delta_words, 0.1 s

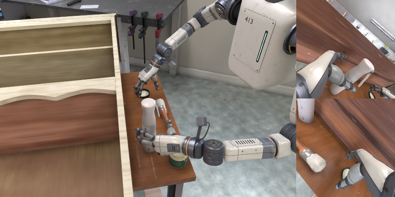R -14 717 936, 2 100 -4, -88 -1 -48, 93, tips 15 -8 124, 24 101 126, 6 100 125, -10 40 66, -21 40 59. L 11 587 559, -37 25 90, 92 -2 38, 96, tips 15 11 123, 23 -104 125, 6 -104 125, -10 -40 66, -21 -39 60. Camera 772, -1 63 77, 100 2 0

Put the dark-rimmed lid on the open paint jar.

R left 21 down 7 away 33 tipaway 2 ccw 5 tipleft 1 close 1t500500500i500500500m500500500r500500500l500500500 L right 0t500500500i500500500m501500499r500500500l500500500
